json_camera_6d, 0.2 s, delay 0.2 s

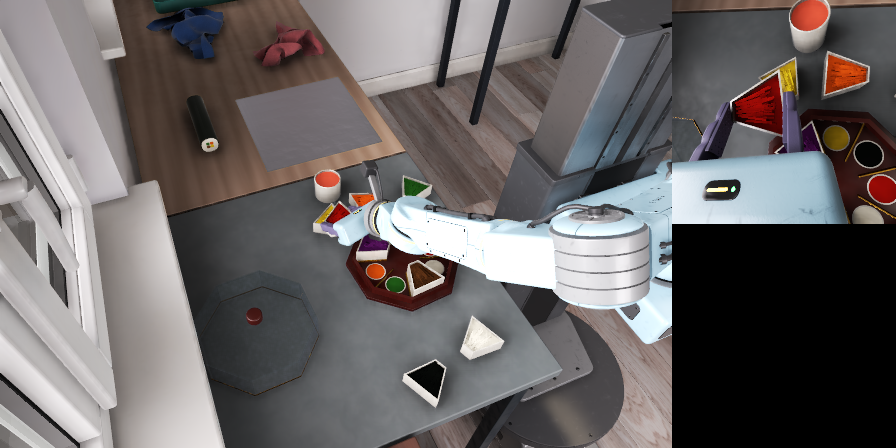R 30 -24 1035, -52 -13 84, 78 -47 41, 57. Base. Camera 865, 1 -65 -76
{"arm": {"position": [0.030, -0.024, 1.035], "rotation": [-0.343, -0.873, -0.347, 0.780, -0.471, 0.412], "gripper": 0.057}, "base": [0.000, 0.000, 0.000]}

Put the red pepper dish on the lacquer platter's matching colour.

{"arm": {"position": [0.129, -0.016, 1.031], "rotation": [-0.304, -0.896, -0.324, 0.836, -0.414, 0.361], "gripper": 0.050}, "base": [0.000, 0.000, 0.000]}
